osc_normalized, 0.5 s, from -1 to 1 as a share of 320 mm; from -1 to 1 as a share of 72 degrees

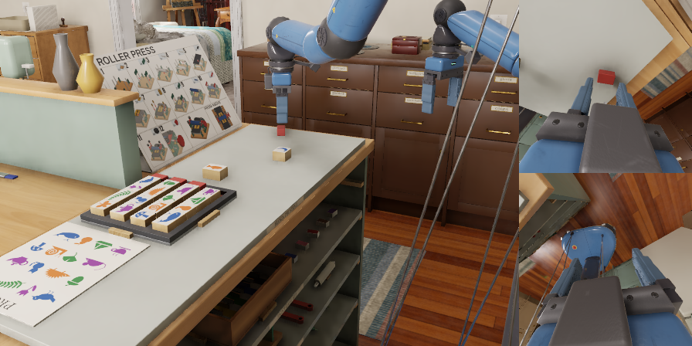R 314 -215 106, 0 0 -100, 0 -100 0, 94. L 611 67 68, 0 0 -100, 77 -63 0, 45. Base. Camera -479 929 456, 76 -54 -37, -59 -81 -3

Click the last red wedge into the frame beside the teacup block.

[0.000, 0.000, 0.000, 0.000, 0.000, 0.000, -1.00, 0.001, -0.001, -0.066, 0.000, 0.001, 0.007, 0.05, 0.000, 0.000, 0.000]
